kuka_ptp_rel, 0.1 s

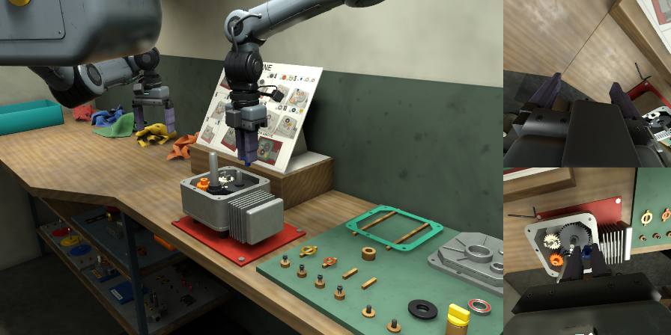R joints 82 32 -107 109 -72 -12 14, 402 -139 194, 0 0 -100, -48 -88 0, 19. L joints 40 -7 25 59 -77 -111 61, 591 230 193, 0 0 -100, 0 -100 0, 94. Torso joints 656. Base. Camera -513 -499 521, 88 34 -34, 34 -94 -4

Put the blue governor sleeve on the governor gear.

R: PTP_REL {A1 1.14, A2 -3.89, A3 -0.41, A4 -3.55, A5 0.22, A6 2.14, A7 0.57}
R: GRIP(13.2)
L: PTP_REL {A1 -0.03, A2 -0.05, A3 0.04, A4 0.04, A5 -0.02, A6 -0.04, A7 0.01}
